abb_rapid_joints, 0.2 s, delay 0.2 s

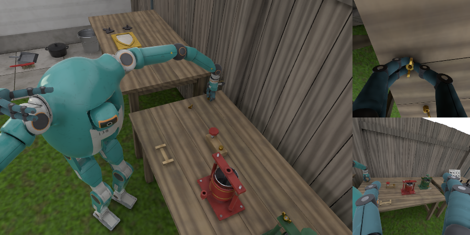R joints 26 76 89 144 -54 83 -63, 186 -252 1336, 77 63 -10, 64 -74 21, 126, tips 0 -75 146, 12 74 147, -12 74 147. L joints 59 83 -105 41 -37 55 -91, 328 734 757, -1 0 -100, 71 -70 -1, 7, tips 0 12 144, 12 -10 146, -12 -13 146. Torso joints 469. Base. Camera 778 -490 1794, -36 62 -70, 84 54 5
T_ROB_R: MoveAbsJ [25.6,75.7,89.5,143.6,-54.4,83.1,-62.9], vmax, fine, tool0;
T_ROB_R: g_MoveTo 126.1;
T_ROB_R: Set_thumb [0.0,-74.9,145.6];
T_ROB_R: Set_index [11.5,73.6,146.7];
T_ROB_R: Set_middle [-11.5,73.6,146.7];
T_ROB_L: MoveAbsJ [58.7,82.9,-104.8,40.6,-36.9,55.2,-90.8], vmax, fine, tool0;
T_ROB_L: g_MoveTo 6.9;
T_ROB_L: Set_thumb [0.0,12.4,144.4];
T_ROB_L: Set_index [11.5,-10.0,146.3];
T_ROB_L: Set_middle [-11.5,-13.1,146.1];
Set_torso [469.2];
Set_base [0.0,0.0,0.0];

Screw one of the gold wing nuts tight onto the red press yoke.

T_ROB_R: MoveAbsJ [25.6,75.6,89.5,143.6,-54.4,83.1,-62.9], vmax, fine, tool0;
T_ROB_L: MoveAbsJ [69.6,91.3,-109.2,60.8,-48.3,50.5,-73.8], vmax, fine, tool0;
T_ROB_L: g_MoveTo 0.0;
T_ROB_L: Set_thumb [0.0,1.2,139.3];
T_ROB_L: Set_index [11.5,-1.5,142.8];
T_ROB_L: Set_middle [-11.5,-3.9,142.2];
Set_base [0.1,-0.2,0.0];
